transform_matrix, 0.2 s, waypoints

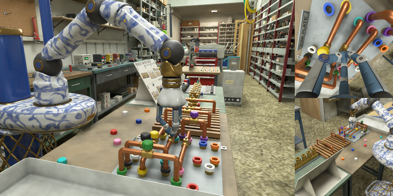R 616 -96 66, 1 0 -100, 100 1 1, 0, tips 0 -5 145, 5 5 148, -6 5 149. Base. Camera 739 -718 338, -30 92 -24, 95 31 -1
matrix: -0.006 1.000 0.012 0.616 1.000 0.006 -0.002 -0.096 -0.002 0.012 -1.000 0.066; gripper: 0.000; thumb: 0.000 -0.005 0.145; index: 0.005 0.005 0.148; middle: -0.006 0.005 0.149
base: 0.000 0.000 0.000

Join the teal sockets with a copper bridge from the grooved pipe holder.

matrix: -0.007 1.000 0.001 0.614 1.000 0.007 -0.002 -0.095 -0.002 0.001 -1.000 0.069; thumb: 0.000 -0.010 0.145; index: 0.004 0.002 0.144; middle: -0.004 0.002 0.143
